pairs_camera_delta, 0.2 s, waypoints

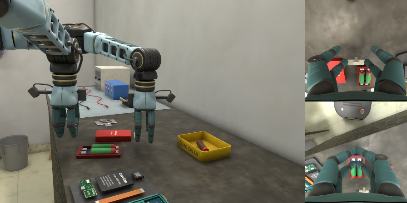R -236 85 636, -4 97 24, -14 -25 96, 0, tips 19 -6 130, 19 7 130, -19 7 130, -19 -7 130. L -28 96 703, -4 97 24, 10 25 -96, 68, tips 19 42 131, 19 -43 131, -19 -28 132, -19 28 132. Base. Camera 1178, 5 -97 -24

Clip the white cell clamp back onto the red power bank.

R: position x=+0 y=+0 z=+0 thumb thumb_x=+0 thumb_y=+2 thumb_z=-1 index index_x=+0 index_y=-4 index_z=-1 middle middle_x=+0 middle_y=-3 middle_z=-1 ring ring_x=+0 ring_y=+3 ring_z=-1 | L: position x=-43 y=+1 z=-21 rotation rx=+0.0 ry=-1.1 rz=+0.3 grip=-1 middle middle_x=+0 middle_y=+6 middle_z=-1 ring ring_x=+0 ring_y=-6 ring_z=-1
